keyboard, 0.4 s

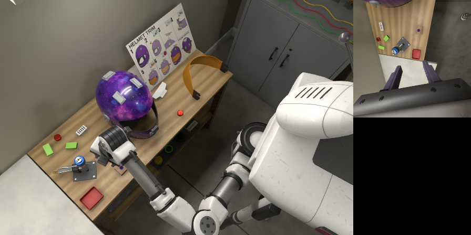R -204 970 305, -27 96 3, 88 25 -39, 54. Base. Camera 2083, 5 89 44, 100 -5 0

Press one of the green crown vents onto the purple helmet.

> a74 f32 w45 k5 e14 j4
